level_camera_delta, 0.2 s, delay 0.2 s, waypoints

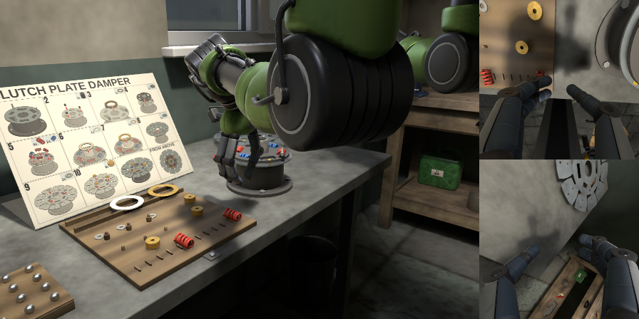R 280 199 1046, -16 79 59, -20 -61 76, 60, tips 0 -39 145, 12 38 146, -12 38 146. L 0 267 698, -1 100 -2, 70 2 71, 22, tips 0 20 146, 12 -19 146, -12 -19 147. Base. Camera 347, 0 32 95, 100 1 0

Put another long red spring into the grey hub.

R500500500501500500501t500500499i500500500m500500500 L481539457502501499499t500499500i500501500m500500500 B500500500
